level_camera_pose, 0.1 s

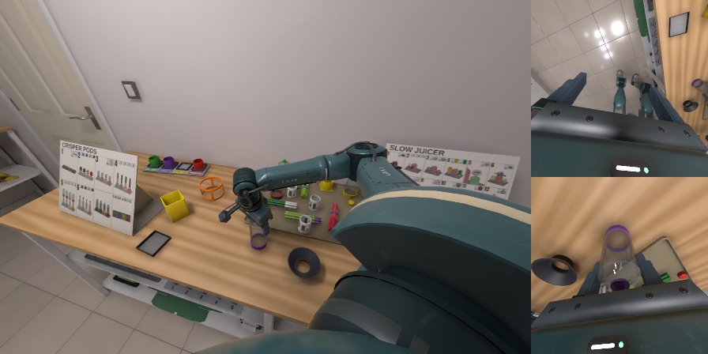R -21 479 385, 15 98 14, -70 1 71, 58. L -469 185 92, 0 100 0, 75 0 66, 110. Base. Head -41 36. Camera 570, 0 58 81, 100 0 0
R495620346515598514430501571058 L383546273500600500575500566110 B500500500 E500500

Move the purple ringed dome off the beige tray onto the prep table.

R495620346514598514430500571071 E499500
